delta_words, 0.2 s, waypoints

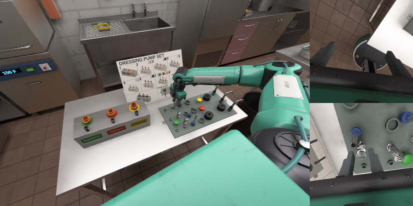R 135 592 532, -1 100 1, 38 1 -92, 30. L -529 374 94, 0 100 0, 74 0 67, 110. Base. Head -27 48. Camera 650, 0 75 66, 100 0 0

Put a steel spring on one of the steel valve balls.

R right 0 tipaway 0 close 14 L right 0 B500500500 E501500
